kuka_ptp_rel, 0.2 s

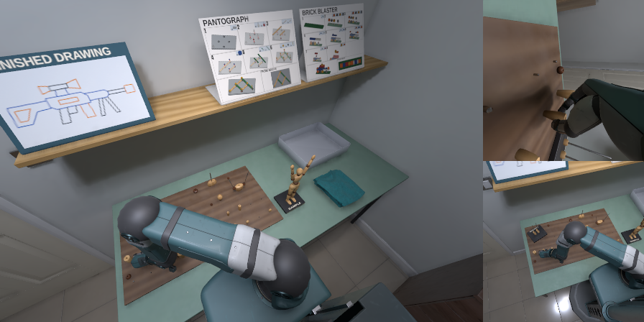R joints -48 70 106 -52 -59, 453 409 47, 70 2 -71, -2 100 0, 7, tips 15 30 124, 16 60 125, 6 44 72. Torso joints 755. Base. Head -28 47. Camera 11 136 947, 61 -32 -73, -46 -89 0

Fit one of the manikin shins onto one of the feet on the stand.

PTP_REL {A1 0.11, A2 -1.79, A3 1.33, A4 0.45, A5 -0.06}
GRIP(0.0)
SET_thumb({thumb_x -0.8, thumb_y 1.0, thumb_z -1.0})
SET_index({index_x -0.6, index_y -2.2, index_z -0.6})
SET_middle({middle_x 0.1, middle_y 0.2, middle_z -2.6})
